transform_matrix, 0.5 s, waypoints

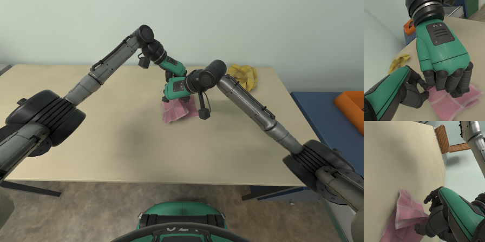R 529 24 864, 47 -1 -89, 1 100 0, 37, tips 15 11 124, 15 82 125, 6 43 74, -10 40 66, -21 39 60. L 591 22 871, -1 0 -100, 1 100 0, 0, tips 14 -40 122, 17 -55 123, 7 -45 63, -10 -43 56, -22 -42 51. Base. Head 0 45. Camera 148 0 1254, 58 0 -81, 0 -100 0
right matrix: -0.885 0.015 0.465 0.529 0.014 1.000 -0.006 0.024 -0.465 0.001 -0.885 0.864; gripper: 0.037; thumb: 0.015 0.011 0.124; index: 0.015 0.082 0.125; middle: 0.006 0.043 0.074; ring: -0.010 0.040 0.066; little: -0.021 0.039 0.060
left matrix: -1.000 0.014 -0.005 0.591 0.014 1.000 -0.001 0.022 0.005 -0.001 -1.000 0.871; gripper: 0.000; thumb: 0.014 -0.040 0.122; index: 0.017 -0.055 0.123; middle: 0.007 -0.045 0.063; ring: -0.010 -0.043 0.056; little: -0.022 -0.042 0.051
base: 0.000 0.000 0.000
head: 0.001 0.786

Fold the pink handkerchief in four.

right matrix: -0.885 0.015 0.465 0.527 0.013 1.000 -0.006 0.024 -0.465 0.001 -0.885 0.865; index: 0.015 0.083 0.125; little: -0.021 0.039 0.059
left matrix: -1.000 0.014 -0.005 0.592 0.014 1.000 -0.001 0.022 0.005 -0.001 -1.000 0.874; thumb: 0.018 -0.059 0.114; index: 0.019 -0.038 0.115
